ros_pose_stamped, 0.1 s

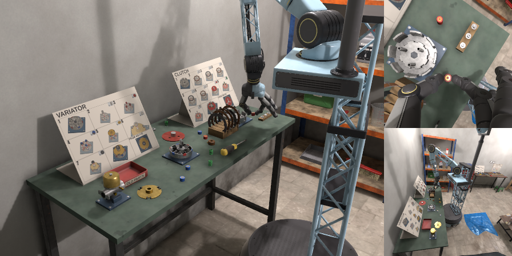R 360 -224 85, 1 -26 -97, -97 -24 5, 16, tips 0 -21 176, 30 110 168, 0 18 178, -30 110 168. Camera -128 1570 832, 38 -82 -42, -91 -42 0
pose: {position: {x: 0.3604, y: -0.2243, z: 0.0853}, orientation: {x: 0.782, y: -0.609, z: 0.085, w: 0.098}}
gripper: {position: 0.0157}
thumb: {thumb_x: 0.0000, thumb_y: -0.0210, thumb_z: 0.1756}
index: {index_x: 0.0303, index_y: 0.1103, index_z: 0.1679}
middle: {middle_x: 0.0000, middle_y: 0.0179, middle_z: 0.1776}
ring: {ring_x: -0.0303, ring_y: 0.1105, ring_z: 0.1677}

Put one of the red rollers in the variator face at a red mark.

pose: {position: {x: 0.3790, y: -0.2199, z: 0.1180}, orientation: {x: 0.866, y: -0.496, z: 0.038, w: 0.049}}
gripper: {position: 0.0005}
thumb: {thumb_x: 0.0000, thumb_y: -0.0170, thumb_z: 0.1746}
index: {index_x: 0.0303, index_y: 0.1083, index_z: 0.1689}
middle: {middle_x: 0.0000, middle_y: 0.0128, middle_z: 0.1759}
ring: {ring_x: -0.0303, ring_y: 0.1085, ring_z: 0.1687}
